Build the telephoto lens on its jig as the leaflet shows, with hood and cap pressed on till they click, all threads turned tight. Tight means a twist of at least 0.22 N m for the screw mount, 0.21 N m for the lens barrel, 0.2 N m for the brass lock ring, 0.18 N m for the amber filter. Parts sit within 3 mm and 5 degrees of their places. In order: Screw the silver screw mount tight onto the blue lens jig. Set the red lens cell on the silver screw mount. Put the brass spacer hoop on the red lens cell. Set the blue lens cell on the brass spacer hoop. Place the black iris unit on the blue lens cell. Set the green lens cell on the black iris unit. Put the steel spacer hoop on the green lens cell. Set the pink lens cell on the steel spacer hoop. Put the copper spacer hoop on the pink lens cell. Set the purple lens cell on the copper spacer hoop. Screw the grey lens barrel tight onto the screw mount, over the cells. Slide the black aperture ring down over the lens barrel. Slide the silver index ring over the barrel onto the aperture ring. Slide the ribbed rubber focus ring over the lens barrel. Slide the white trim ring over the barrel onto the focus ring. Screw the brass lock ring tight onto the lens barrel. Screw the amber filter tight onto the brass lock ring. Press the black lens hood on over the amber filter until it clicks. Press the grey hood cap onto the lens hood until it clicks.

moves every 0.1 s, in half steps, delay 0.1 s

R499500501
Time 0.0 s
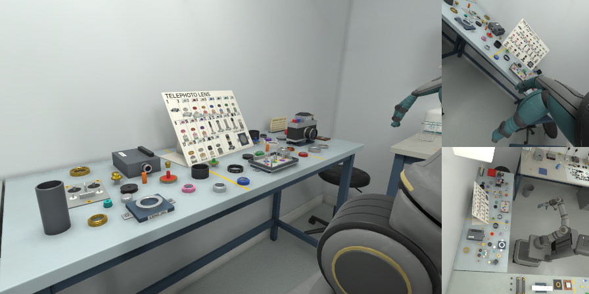C516 R607519373500600500444500583081t513490603i520589604m505590605e575486294

hold
Ri501500500
Rm501500500
Ri502500500m502500500
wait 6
Re487492509
hold
hold
hold
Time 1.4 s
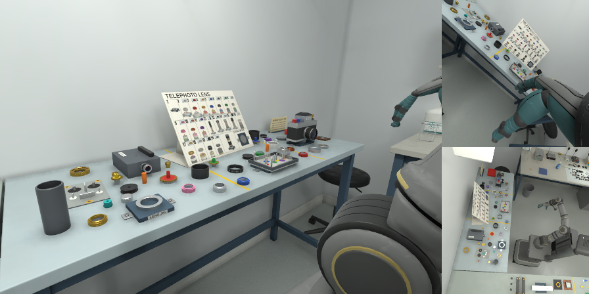C516 R607519374500600500444500583081t513490603i520589604m505590605e573485295

hold
B500499500
B503493502
B509483505
B515471508
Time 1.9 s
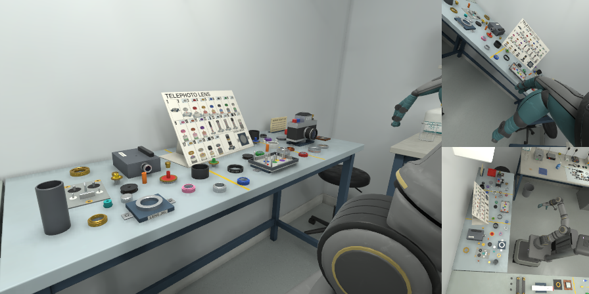C516 R607519374500600500444500583081t513490603i520589604m505590605e574485296

B521460510
B525452512
B527447514
B529444515
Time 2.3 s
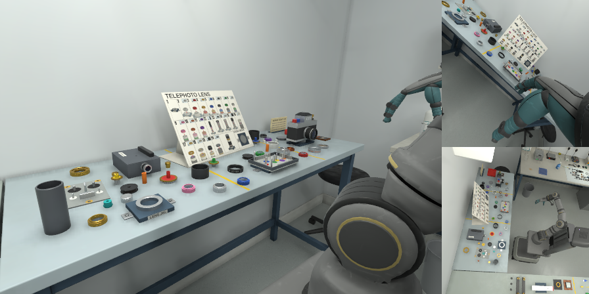C516 R613519391500600500442500581081t513490603i520589604m505590605e582485312

B529443516
B528446515
B526451513
B522458511
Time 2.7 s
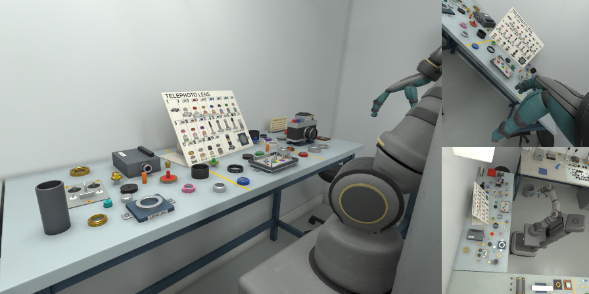C516 R622519418500600500438500579081t513490603i520589604m505590605e594485337

B517467509
B511477506
B505489503
hold
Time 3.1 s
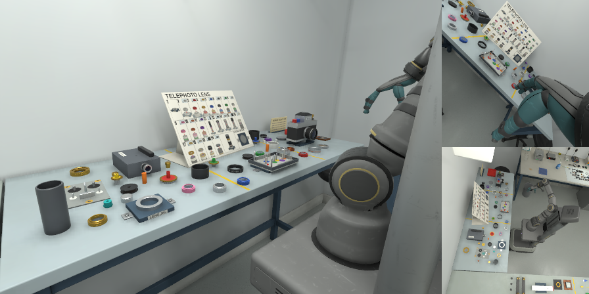C516 R627520435500600500436500577081t513490603i520589604m505590605e601485353

hold
hold
hold
hold
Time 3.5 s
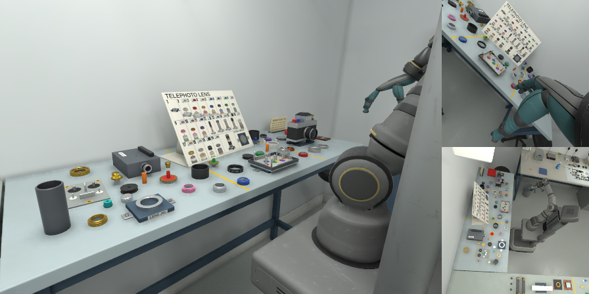C516 R627519435500600500436500577081t513490603i520589604m505590605e601485353

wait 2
R497492506500502497500
R494480511503504492500
R486464521505508485500
R477448531507512478500
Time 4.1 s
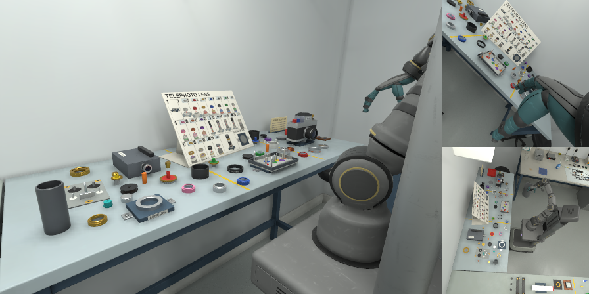C516 R627518435502600501437501577081t513490603i520589604m505590605e601485354

R465434545508514471500
R452428557510516467500
R438432575510516464500e426476532
R425444593510516464500e420478546
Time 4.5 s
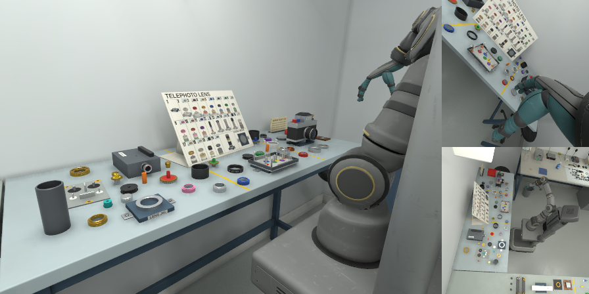C516 R622508441517598504443506582081t513490603i520589604m505590605e592481356

R411466613509514465500e418482564
R402496630507512469500e423492578
R397532642504508475500e432502592
R399570648501506483500e447512602
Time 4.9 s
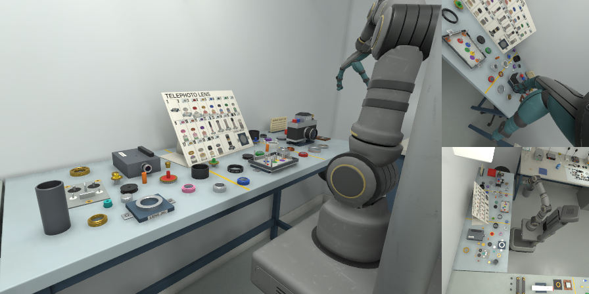C516 R610501458537593507452513587081t513490603i520589604m505590605e579478365

R405604648497504494500e464522609
R412632642497504506500e485532611
R422650631496506517500e502540609
R431658614497506527500e518546600
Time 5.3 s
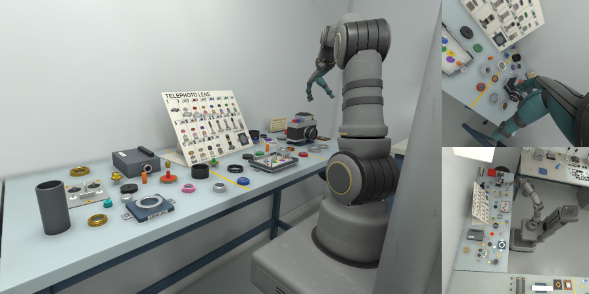C516 R592518485542591504456517588081t513490603i520589604m505590605e571483388

R442652596498508534500e531548591
R450640578498510540500e540548577
R459618565499512541500e547548563
R466596552501514540500e549544550
